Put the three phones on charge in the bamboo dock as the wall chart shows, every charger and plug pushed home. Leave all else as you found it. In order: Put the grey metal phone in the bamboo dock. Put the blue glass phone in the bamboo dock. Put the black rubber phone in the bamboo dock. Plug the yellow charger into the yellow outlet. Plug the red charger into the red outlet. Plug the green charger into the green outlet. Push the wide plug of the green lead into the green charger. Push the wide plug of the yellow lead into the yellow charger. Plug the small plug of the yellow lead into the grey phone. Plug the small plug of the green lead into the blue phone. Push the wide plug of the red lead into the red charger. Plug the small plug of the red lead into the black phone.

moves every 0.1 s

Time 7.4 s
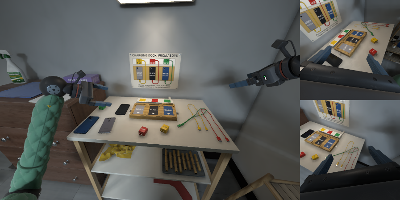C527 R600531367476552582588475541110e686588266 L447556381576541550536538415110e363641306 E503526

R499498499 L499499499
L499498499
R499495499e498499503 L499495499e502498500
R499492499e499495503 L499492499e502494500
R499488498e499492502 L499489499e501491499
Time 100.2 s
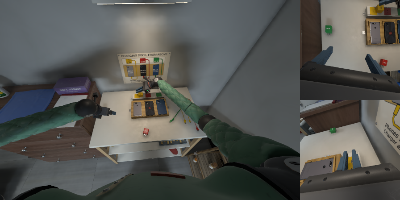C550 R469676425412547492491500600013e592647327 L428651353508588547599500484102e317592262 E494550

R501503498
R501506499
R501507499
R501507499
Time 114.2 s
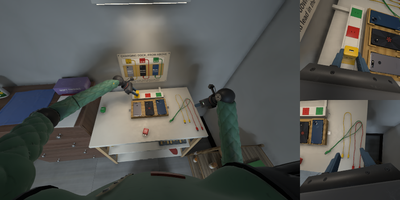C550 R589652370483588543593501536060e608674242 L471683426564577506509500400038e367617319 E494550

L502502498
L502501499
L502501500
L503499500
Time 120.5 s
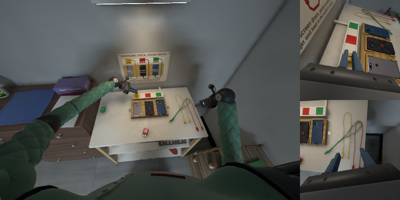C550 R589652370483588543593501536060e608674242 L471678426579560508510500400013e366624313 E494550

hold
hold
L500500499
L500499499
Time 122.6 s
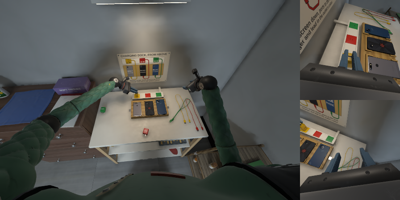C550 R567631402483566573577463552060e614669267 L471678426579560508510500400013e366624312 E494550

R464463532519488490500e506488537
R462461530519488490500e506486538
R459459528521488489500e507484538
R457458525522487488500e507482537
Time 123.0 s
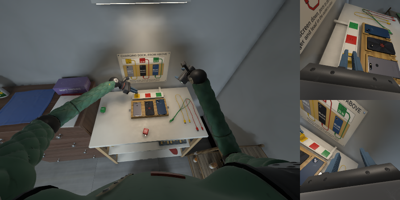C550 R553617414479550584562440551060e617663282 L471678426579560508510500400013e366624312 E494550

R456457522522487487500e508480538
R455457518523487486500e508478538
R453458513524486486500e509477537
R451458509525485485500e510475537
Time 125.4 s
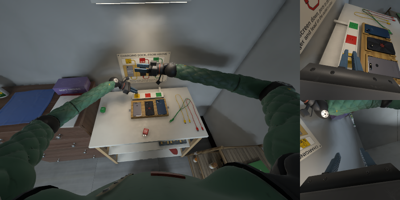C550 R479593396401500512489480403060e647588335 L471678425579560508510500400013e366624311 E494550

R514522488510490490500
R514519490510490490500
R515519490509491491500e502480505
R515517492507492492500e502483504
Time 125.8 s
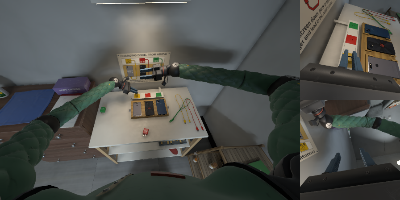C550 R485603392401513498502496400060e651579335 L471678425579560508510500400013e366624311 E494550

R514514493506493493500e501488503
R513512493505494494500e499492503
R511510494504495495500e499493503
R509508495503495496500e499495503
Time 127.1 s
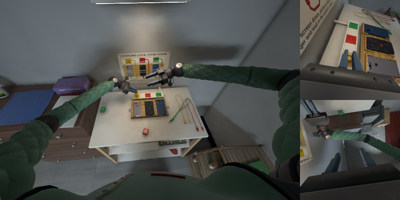C550 R494614387406530483519507402060e654572334 L469676425579560508510500401013e364623311 E494550

R497528477502486490500 L468478485500493502500
R497540469504480486500 L456478475499489503500
R497547463506477484500 L447477469499486504500
R498549462507476483500 L447478467499484505500
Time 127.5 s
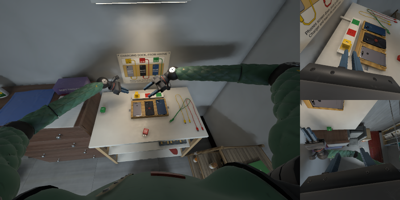C550 R494632374422549461548506413060e647568341 L450667415573565521527500404013e346616298 E494550

R499551462508475483500 L448480466498484505500
R500551462510474484500e457493532 L448481467498484505500
R500552462512474485500 L446482467497483505500
R500548464513475487500 L447482467497484504500
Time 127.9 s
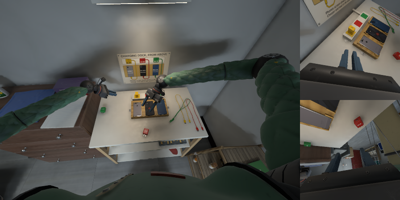C550 R493655358453570446578504437060e633565353 L428660401561571536550500414013e327602279 E494550

R500549464513476488500 L445483464497483504500
R501546466512478490500 L445482464496483504500
R501543467511481492500 L444482464496483505500
R501539469510485494500 L446483464496483505500
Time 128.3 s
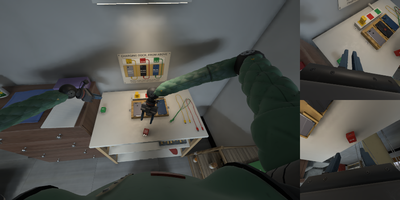C550 R494675345480583449593501464060e616566363 L404653386546576546571500429013e315587258 E494550

R501533475508488496500e468508512 L448485465495484504500
R501528479506490497500e472507510 L446484466495483503500
R501518486505493498500 L444485465495483503500
R501510491503496499500 L444485464495483503500
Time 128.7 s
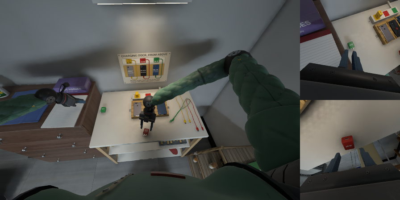C550 R494685337489588454597499477060e606568367 L380647372530581550586499449013e307569238 E494550

L445484464495483503500
R501500498 L447485465495484503500
L449485467495486502500
L451486469495488502500
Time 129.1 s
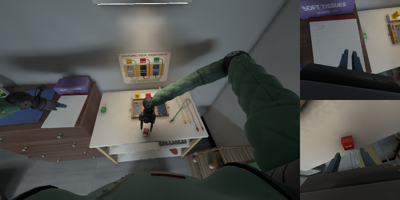C550 R494686337490588454597499477060e605569367 L357641358516586549595499470013e305549222 E494550

L456487472496490501500
L458488473497492501500e503474478
L463489476498494501500e503480479
L469489479499495501500
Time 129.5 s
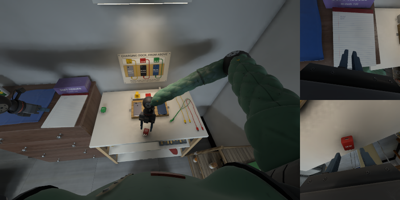C550 R494686337490588454597499477060e605569367 L339637347510588547598499481013e307536210 E494550

L478491485499496501500
L488496490499498500500
L495497496
hold
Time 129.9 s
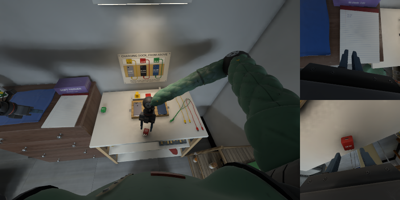C550 R494686337490588454597499477060e605569368 L334635344509588547599499484013e308531206 E494550

hold
hold
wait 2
R502499499
R503499499 L503498499
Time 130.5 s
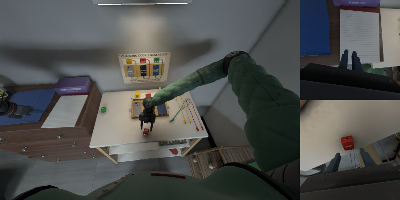C550 R494686337490588454597499477060e605569367 L334635344508588547599499484013e308531206 E494550

R503499499
hold
hold
R499505499500501500500
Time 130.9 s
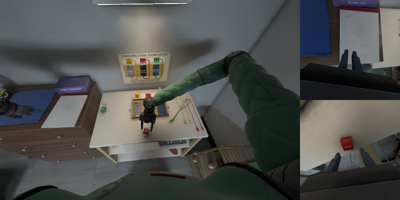C550 R494686337490588454597499477060e606569367 L334635344508588547599499484013e308531206 E494550

R498512499500502501500
R499515499
R501513500501501500500
R501512499
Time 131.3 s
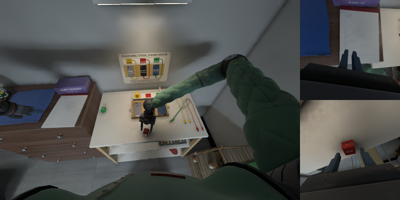C550 R494692337488588455597500475060e605573367 L334635344508588547599499484013e308531206 E494550

R501511499
R501509499
R501507499
R501504499
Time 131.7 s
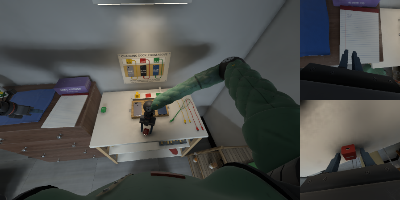C550 R494697337489588455597500475060e604576367 L334635344508588547599499484013e308531206 E494550

R501502499
hold
hold
R501499499500500500460
R501499499500500500460
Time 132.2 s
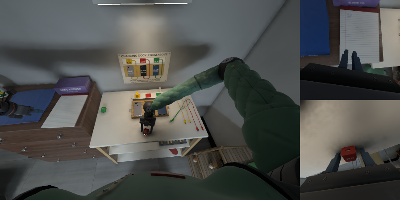C550 R494697337489588455597500475060e604576367 L334635344508588547599499484013e308531206 E494550

R501499499500500500460
R500499500500500500460
R501499500500500500490
R501499499500500501490
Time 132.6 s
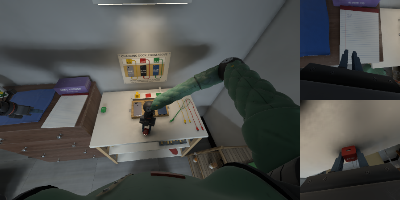C550 R494698337489588455597500475038e603576367 L334635344508588547599499484013e308531206 E494550

R501499499500500501490
R501499499500500500500
hold
hold
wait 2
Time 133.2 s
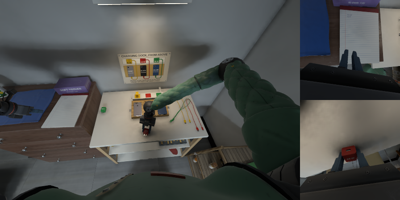C550 R494698337488588455597500475038e604576366 L334635344508588547599499484013e308531206 E494550

R501491499
R501483500501499500500
R501476504503494500500
R501474510504488500500
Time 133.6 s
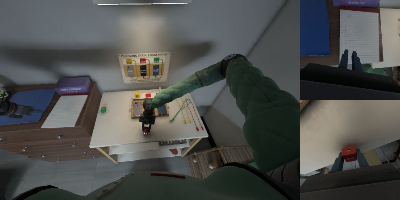C550 R494692338490589456598500478038e604572367 L334635344508588547599499484013e308531206 E494550

R501473518507479500500e481472511
R502475524510473500500 L501498499
R502478526511472500500
R502480528511471501500
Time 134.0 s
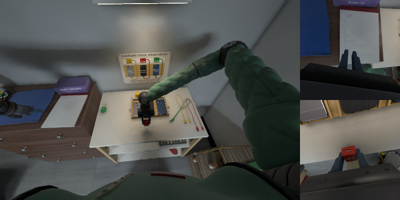C550 R494680349505595469598501519038e598559371 L334635344509588547599499484013e309531206 E494550

R502483528511471503500
R502485530511472504500e489479504
R503487530510472505500e491480503
R502488531509472506500 Le498505505
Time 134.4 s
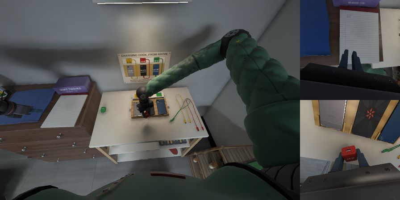C550 R495674362508599487581501558038e594548372 L335634344508588547599499484013e308530205 E494550

R502490531508472507500
R502490532508472508500
R502493533507472509500
R502491534507471510500
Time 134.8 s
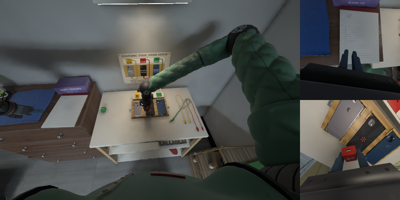C550 R495672375501600498554501584038e599544371 L335635344508588547599499484013e309531206 E494550

R502493532505472510500
R502493532504473511500e516502495
R502495535504475514500e521509493
R502496537504479517500e526517491
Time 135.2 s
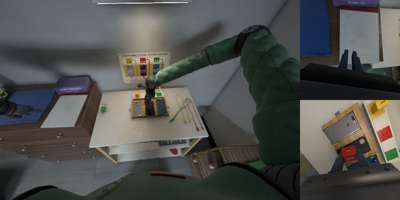C550 R495669392481598502513501599038e607544368 L334634344508588547599499484013e309530205 E494550

R502499542503484522500e532531487
R501501544502489526500
R502503545501493527500
R502505544500495526500e522565481
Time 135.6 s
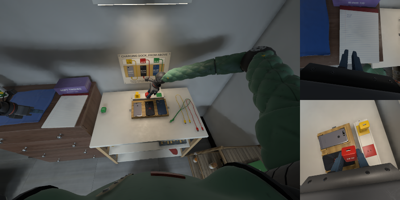C550 R495671408452588499498501600038e622561361 L334635344508588547599499484013e308531206 E494550

R501506542500495524500e510568483
R500508540499496523500e500569484
R499511533499497519500e491564486
R498517520500498513500e485550491
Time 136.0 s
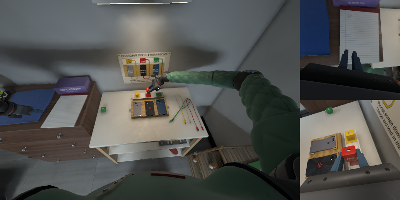C550 R495675426426567493491500600038e625586354 L334635344508588547599499484013e308530205 E494550

R497520507500499507500
R497515501
R498509499
hold
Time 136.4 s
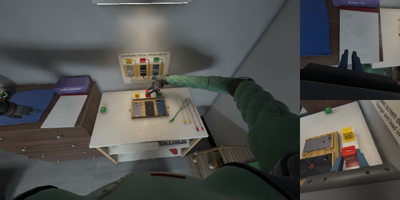C550 R494681428424564493490500600038e622595352 L334635344508588547599499484013e308530205 E494550

hold
hold
hold
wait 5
R500501499
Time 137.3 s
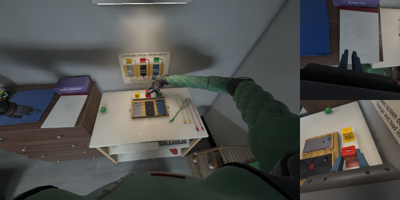C550 R494681428424564493490500600038e621595352 L334635344508588547599499484013e308530205 E494550

R500504498
R501505498
R502503499
R501501500
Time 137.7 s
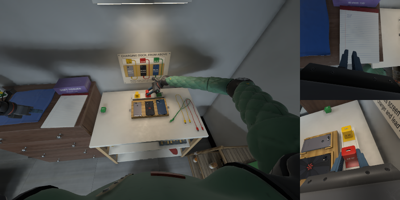C550 R494683427424564493490500600038e621596352 L334635344508588547599499484013e308530205 E494550

R501501501
R501501501
R501500501
R501500502
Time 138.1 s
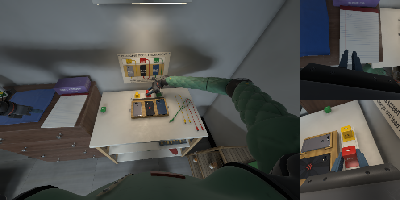C550 R493684428424564492490500600038e620597353 L334635344508588547599499484013e308531206 E494550

hold
R500500502
R499500501
R499500500
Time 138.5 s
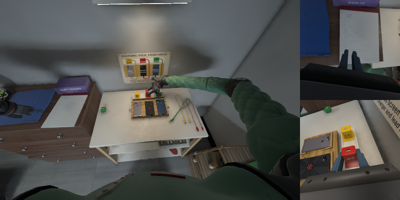C550 R493684428424564492490501600038e619597353 L334635344508588547599499484013e308531206 E494550

R498500499
R498500499
R498498499
R498498499501500502500
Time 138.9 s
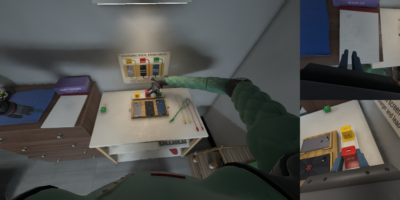C550 R493684428424565493490500600038e619596353 L334635344508588547599499484013e308531206 E494550

R499498499500500505500
R500498500499500509500
R502499500499500511500
R504499500500500512500
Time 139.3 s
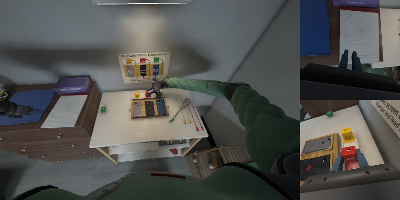C550 R493684428418557492490501600038e620603349 L334635344508588547599499484013e308530206 E494550

R505500500500500512500
R505500500500500508500
R503501500
hold
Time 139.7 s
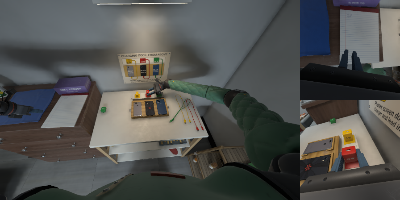C550 R494684428412547491490500600038e621610345 L334635344508588547599499484013e308531206 E494550

hold
R503502500
R504504500
R504506500
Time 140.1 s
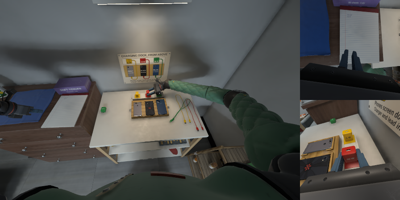C550 R494685428412546491490500600038e621611345 L334635344508588547599499484013e308531206 E494550

R503507500
R502507500
R502508500
hold
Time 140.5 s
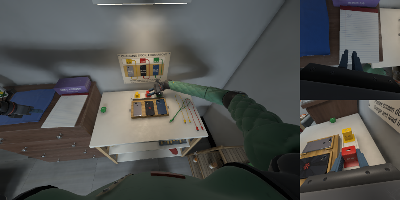C550 R494686429412546491490500600038e620612345 L334635344508588547599499484013e308531207 E494550

hold
hold
R501501499
R500498499501501499510
R500497499500501499508
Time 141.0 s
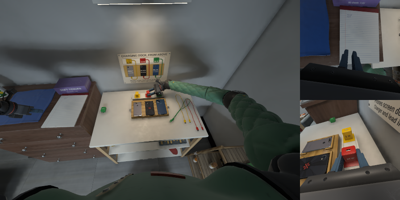C550 R494686429412546491490500600038e620612345 L334635344508588547599499484013e308531207 E494550

hold
hold
hold
R501497498
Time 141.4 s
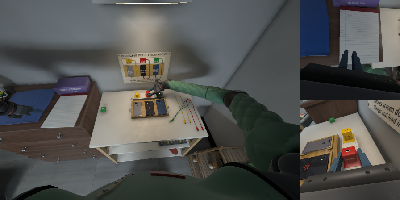C550 R494686428412547492491500600046e621611344 L334635344508588547599499484013e308530205 E494550

R501496499
R502494500
R502490500
R501483499
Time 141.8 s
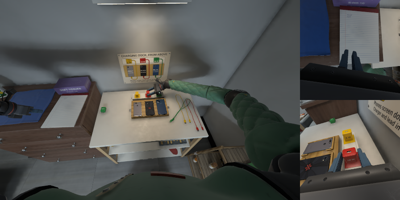C550 R494683428412547492491500600046e622610345 L334635344508588547599499484013e308530205 E494550

R501479499
R501481499e499491506
R501487499500499500467e497494505
R502492499e495498504
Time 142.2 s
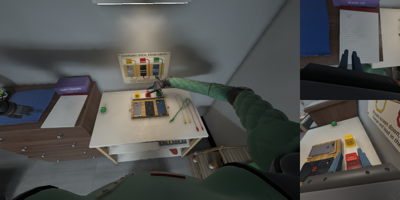C550 R494676428412547492491500600038e624605346 L334635344508588547599499484013e308530205 E494550

R503496500e495501502
Re494502502
R501500499
R501503499
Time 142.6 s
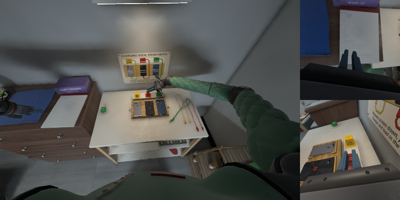C550 R495676428412547491490500600013e624605346 L334635344508588547599499484013e308530205 E494550

R501506499
R501507499
R501507499
R502511498
